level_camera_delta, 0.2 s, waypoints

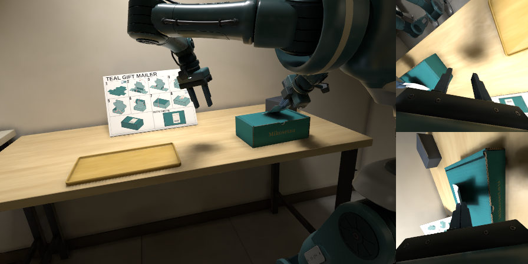R 302 243 927, -20 65 73, 16 76 -63, 0. L 2 206 891, 25 97 6, -84 18 50, 45. Base. Camera 380, -3 33 94, 100 8 0

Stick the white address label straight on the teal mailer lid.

R502512495500500500499 L500500500 B500500500
